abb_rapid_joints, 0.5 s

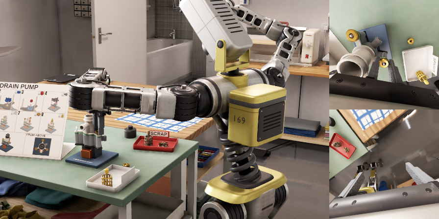R joints 145 63 -112 95 -63 115 -146, 370 -350 359, 0 0 -100, 0 -100 0, 110. L joints 98 51 -96 99 -86 88 -49, 467 241 134, 3 -1 -100, -99 11 -3, 23. Torso joints 445. Base. Camera -959 1225 704, 71 -65 -27, -68 -74 0
T_ROB_R: MoveAbsJ [144.8,62.5,-112.3,95.0,-62.8,114.6,-146.3], vmax, fine, tool0;
T_ROB_R: g_MoveTo 110.0;
T_ROB_L: MoveAbsJ [97.6,51.2,-95.8,98.8,-86.2,87.7,-48.7], vmax, fine, tool0;
T_ROB_L: g_MoveTo 23.1;
Set_torso [444.9];
Set_base [0.0,0.0,0.0];

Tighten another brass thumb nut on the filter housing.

T_ROB_R: MoveAbsJ [144.8,62.3,-112.3,94.8,-62.7,114.7,-146.3], vmax, fine, tool0;
T_ROB_L: MoveAbsJ [97.8,51.4,-95.8,99.4,-87.2,87.6,-107.1], vmax, fine, tool0;
T_ROB_L: g_MoveTo 0.0;
Set_torso [443.9];
